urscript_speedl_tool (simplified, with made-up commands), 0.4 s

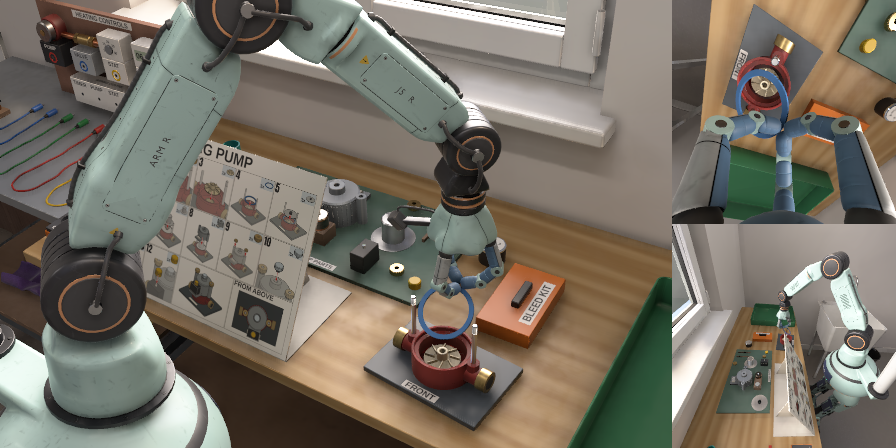R 128 788 898, -1 100 1, 65 0 76, 4, tips 0 -12 134, 8 4 131, -8 4 131. Base. Camera 936, -4 59 80, 100 7 0

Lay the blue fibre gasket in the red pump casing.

speedl(in_tool([-0.003, 0.001, 0.143, 0.00, 0.00, 0.00]), a=5)
rq_move(255)
set_thumb([0.000, 0.000, 0.000])
set_index([0.000, 0.000, 0.000])
set_middle([0.000, 0.000, 0.000])
set_base([0.000, 0.000, 0.000])
